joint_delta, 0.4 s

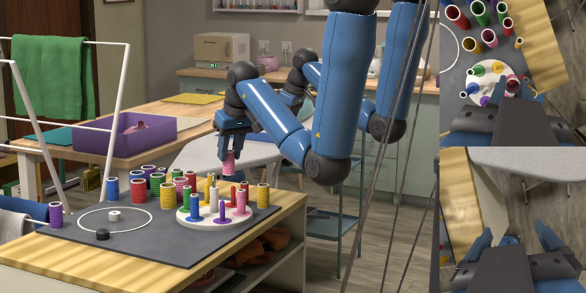R joints 17 2 123 6 -105 -14, 474 -312 143, 35 -1 -94, -1 -100 0, 94. L joints -22 2 124 4 -106 -10, 451 49 153, 29 -19 -94, -55 -83 0, 30. Torso joints 782. Base. Camera -383 1543 604, 48 -84 -24, -87 -50 -1

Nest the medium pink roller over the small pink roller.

R500500499500500500500 L587406607569462340498 B500500500
